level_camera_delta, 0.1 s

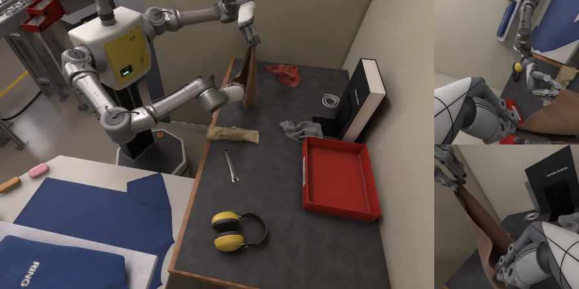R 69 728 920, -5 47 88, 100 0 5, 0, tips 17 43 135, 26 51 135, 6 51 135, -11 51 131. L 145 555 983, 45 86 -23, 28 10 95, 0, tips 18 -46 134, 29 -53 135, 6 -53 136, -11 -52 132. Base. Camera 1820, -1 78 62, 100 1 0

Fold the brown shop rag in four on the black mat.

R497490487486501500500t503527488i495487495m500493496r500501500 L507504499503497504501t503477490i493513495m500509495r500500500 B500500500
